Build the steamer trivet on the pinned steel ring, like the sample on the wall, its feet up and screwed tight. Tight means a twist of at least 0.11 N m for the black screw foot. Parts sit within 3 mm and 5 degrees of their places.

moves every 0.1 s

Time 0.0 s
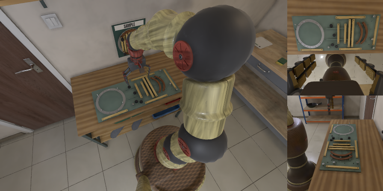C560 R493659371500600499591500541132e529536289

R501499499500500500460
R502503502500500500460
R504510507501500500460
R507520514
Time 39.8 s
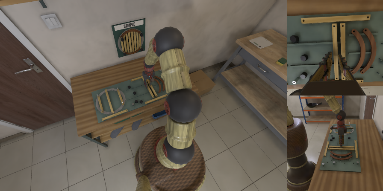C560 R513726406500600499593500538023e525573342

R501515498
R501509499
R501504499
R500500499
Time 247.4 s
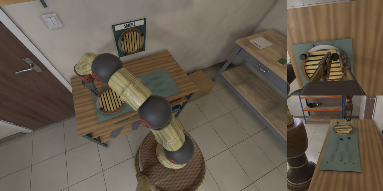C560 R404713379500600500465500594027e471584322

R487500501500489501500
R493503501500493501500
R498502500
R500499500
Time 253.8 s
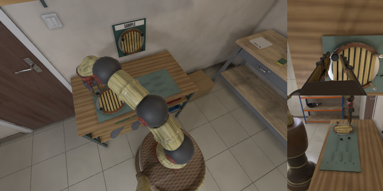C560 R404721382500600500587500550036e470590325

R501498499500444500500
R501498500501444500500
R501498499501443500500
R501498499501443500500
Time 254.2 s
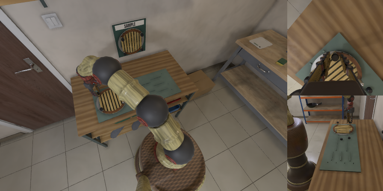C560 R404721382500600500521500598036e470590326

R502498499501443499500
R502498500501443499500
R501498500500444500500
R501498500500444500500
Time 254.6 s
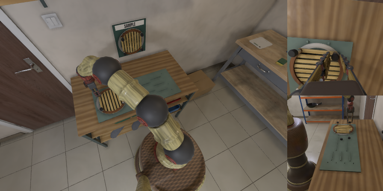C560 R404721382500600500442500582036e470590326

R501498499500443500500
R501498499501443500500
R502498499501443500500
R502498499501443500500
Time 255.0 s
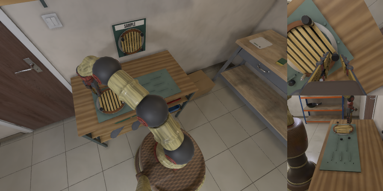C560 R404721382500600500401500511036e470590326

R501498499500444500500
R501498499500446500500
R501497500500459500500
R502497499501474500500
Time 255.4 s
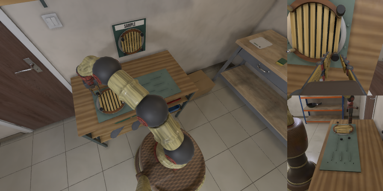C560 R404720382500600500416500446036e470590326

R502497499501488500500
R502498499500496500500
hold
R501498500500500500485
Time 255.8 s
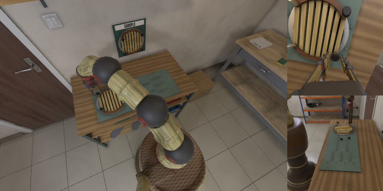C560 R404720382500600500420500440036e470590326

hold
R501498499
hold
hold
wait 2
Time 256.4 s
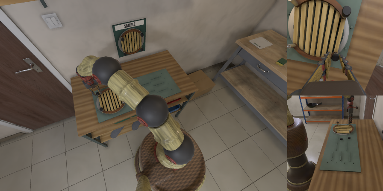C560 R404720382500600500420500440028e470590325

hold
hold
hold
R502498499500502500500
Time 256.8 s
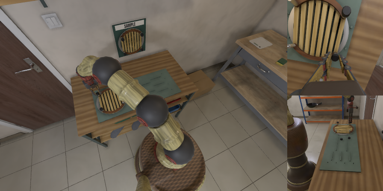C560 R404720382500600500420500440027e470590325

R502499499500508500500
R502499499500517500500
R502500499500533501500
R502500500499548501500
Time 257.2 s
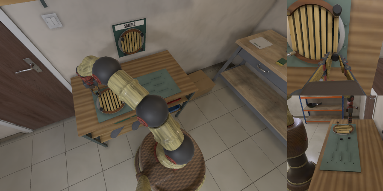C560 R404721382500600500407500464027e470590325

R502499500499556501500
R502499500499557501500
R502499499499557501500
R502499499499557501500
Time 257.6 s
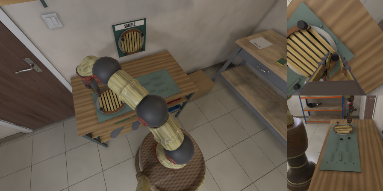C560 R404721382500600500410500543027e470590326

R503499499500557501500
R503499499500557500500
R503499499500557500500
R503499499499557501500
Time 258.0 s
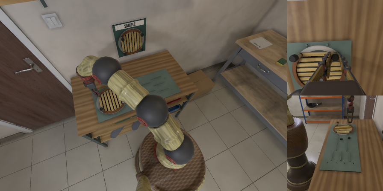C560 R404721382500600500472500596027e470590325

R503499499499558501500
R503499499499558500500
R503499499499557500500
R503499498499557500500
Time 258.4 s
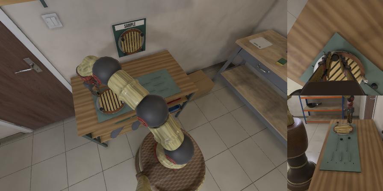C560 R404721382500600501553500585027e470590325

R502499498499557500500
R502499498499557501500
R502499498499557501500
R502499498499557501500
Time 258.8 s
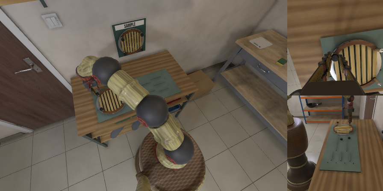C560 R404721382500600501598499518027e469590325

R502499499499557501500
R502499499499557501500
R502499499499557502500
R502499499500557501500
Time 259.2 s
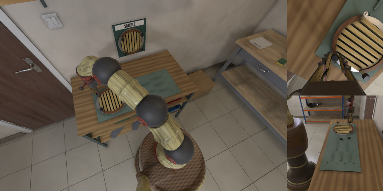C560 R404721382500600500579499439027e469590326

R502499499500557501500
R501499499500556501500
R501499499500556501500
R501499499500553500500
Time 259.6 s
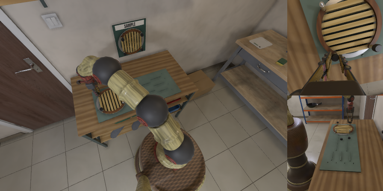C560 R404721382500600500508500400027e469590326

R501499500500534500500
hold
R501499500500502500500
hold
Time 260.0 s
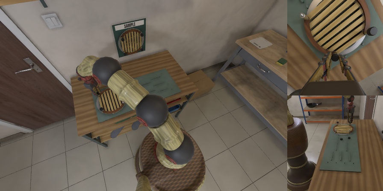C560 R404721382500600500478500403027e469590326

hold
R501499500500499500510
R502499500500499500509
hold
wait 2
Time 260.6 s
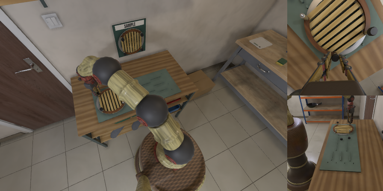C560 R404721382500600500478500403033e469590326

hold
R500496499501496501500
R501497499501477501500
R501497499500456500500
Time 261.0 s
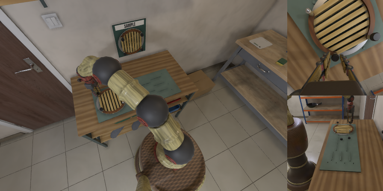C560 R404721382500600500500500400036e470590326

R501498500500445499500
R501498500501443500500
R502498499501443500500
R502497499500443500500
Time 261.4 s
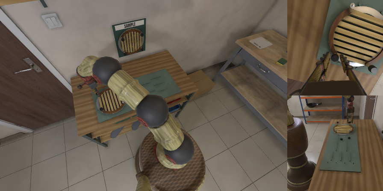C560 R404721382500600500574500433036e470590325

R501498499500443500500
R501499500500444500500
R501498500501444500500
R501497500501443500500
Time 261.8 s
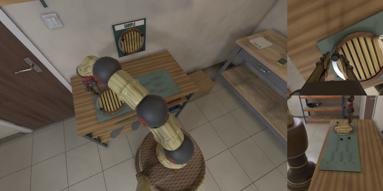C560 R404721382499600500599501510036e470590326

R502498499501443499500
R502498499501443499500
R501498499500444500500
R501498499500444500500
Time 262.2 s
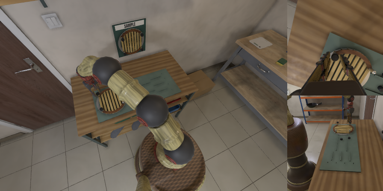C560 R404721382500600500559500580036e470590326

R501498500501443500500
R501498499501443500500
R501498499500443500500
R502498499500443499500
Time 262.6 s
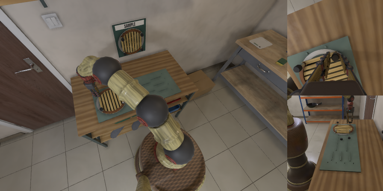C560 R404721382500600500480500598036e470590326

R502498500501444500500
R501498500501444500500
R501498499501443500500
R501498499501443500500
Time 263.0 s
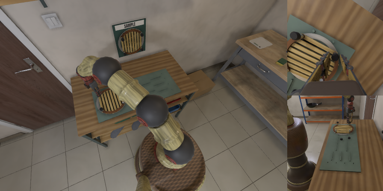C560 R404721382500600500414500551036e469590325

R502498499500443500500
R502498500500443500500
R501498500501444500500
R501498499501446500500
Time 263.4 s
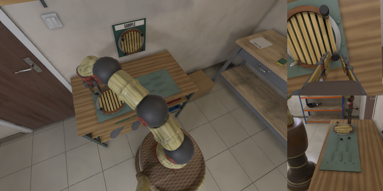C560 R404721382500600500404500470036e470590326

R501497498500459500500
R501497499500474500500
R501498500500488500500
R501498499500496500500
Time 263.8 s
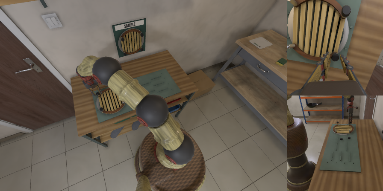C560 R404721382500600500420500440036e469590326

R502498499
R502498499500500500485
hold
hold
hold
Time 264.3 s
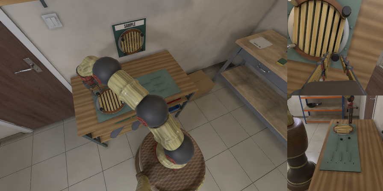C560 R404721382500600500420500440036e469590326

hold
hold
hold
hold
